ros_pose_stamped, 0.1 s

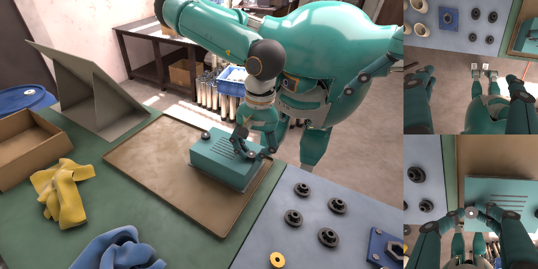R 485 -40 88, 0 0 -100, 1 -100 0, 18, tips 0 -19 145, 12 15 145, -12 17 146. L 394 180 241, 0 0 -100, 0 -100 0, 126, tips 0 75 145, 12 -74 147, -12 -74 147. Base. Camera 873 73 477, -64 -43 -64, -52 85 -5
right_pose: {position: {x: 0.4853, y: -0.0397, z: 0.0876}, orientation: {x: 1.000, y: 0.007, z: 0.000, w: 0.000}}
right_gripper: {position: 0.0179}
right_thumb: {thumb_x: 0.0000, thumb_y: -0.0186, thumb_z: 0.1452}
right_index: {index_x: 0.0115, index_y: 0.0154, index_z: 0.1454}
right_middle: {middle_x: -0.0115, middle_y: 0.0174, middle_z: 0.1465}
left_pose: {position: {x: 0.3938, y: 0.1804, z: 0.2410}, orientation: {x: 1.000, y: 0.000, z: 0.000, w: 0.001}}
left_gripper: {position: 0.1261}
left_thumb: {thumb_x: 0.0000, thumb_y: 0.0751, thumb_z: 0.1454}
left_index: {index_x: 0.0115, index_y: -0.0741, index_z: 0.1465}
left_middle: {middle_x: -0.0115, middle_y: -0.0741, middle_z: 0.1465}
base: {forward: 0.0000, left: 0.0000, turn_left: 0.000}

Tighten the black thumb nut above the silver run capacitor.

right_pose: {position: {x: 0.4847, y: -0.0405, z: 0.0877}, orientation: {x: 0.999, y: 0.033, z: 0.000, w: 0.000}}
right_gripper: {position: 0.0194}
right_thumb: {thumb_x: 0.0000, thumb_y: -0.0202, thumb_z: 0.1453}
right_index: {index_x: 0.0115, index_y: 0.0169, index_z: 0.1454}
right_middle: {middle_x: -0.0115, middle_y: 0.0189, middle_z: 0.1465}
left_pose: {position: {x: 0.3941, y: 0.1801, z: 0.2408}, orientation: {x: 1.000, y: 0.000, z: 0.000, w: 0.001}}
